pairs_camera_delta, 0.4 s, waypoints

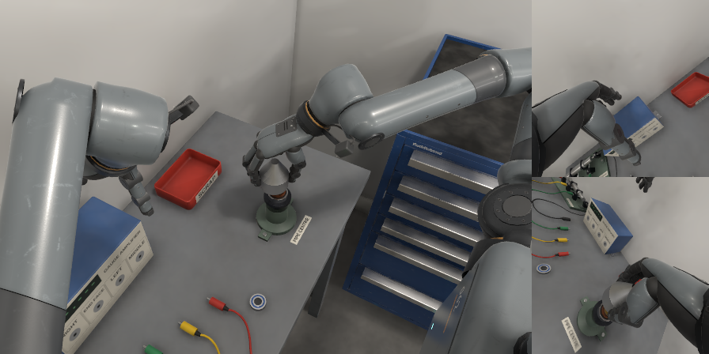R 18 -1 812, -2 64 77, -100 -1 -2, 49, tips 16 16 124, 27 81 125, 6 81 125, -14 42 56. L -219 18 611, -2 64 77, 85 42 -33, 96, tips 17 13 122, 29 -106 123, 6 -107 125, -18 -107 121. Base. Camera 1633, 1 -64 -77

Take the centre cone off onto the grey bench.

R: position x=-68 y=+62 z=-22 rotation rx=+0.1 ry=+0.0 rz=+0.1 grip=-14 thumb thumb_x=+6 thumb_y=+46 thumb_z=-18 index index_x=-2 index_y=-27 index_z=-6 middle middle_x=+0 middle_y=-26 middle_z=-8 ring ring_x=+0 ring_y=+0 ring_z=+0 | L: position x=-1 y=+1 z=+0 rotation rx=+0.0 ry=+0.0 rz=+0.0 | base forward=+0 left=+0 turn_left=+0.0
